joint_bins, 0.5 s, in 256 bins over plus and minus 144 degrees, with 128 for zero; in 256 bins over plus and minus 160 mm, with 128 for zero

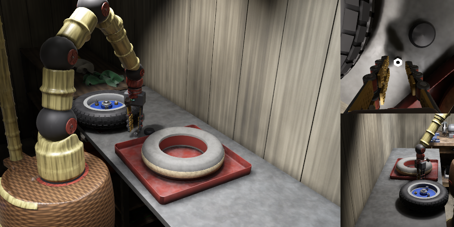R joints -14 11 37 96 1 36 -11, 534 124 52, 0 0 -100, 40 -91 -1, 32. Torso joints 250. Base. Camera -600 -960 849, 72 55 -42, 62 -78 3

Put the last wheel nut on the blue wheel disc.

128 130 129 127 128 126 128 62 128 128 128 128
